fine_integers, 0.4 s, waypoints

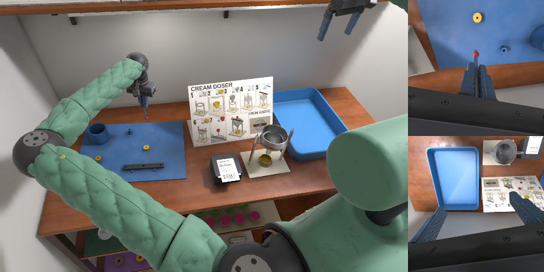R 583 -378 599, 0 0 -100, 0 100 0, 110. L 895 238 227, 0 0 -100, 60 80 0, 7. Base. Camera 16 380 1004, 59 -30 -75, -41 -91 4
58310,-37757,59883,-2,-31397,8,11000,89521,23825,22716,-9989,-29780,-61,717,0,0,0

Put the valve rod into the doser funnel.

58333,-37777,59933,-1,-31413,23,11000,81322,13240,28574,-9979,-29734,17,90,-5,-1,1
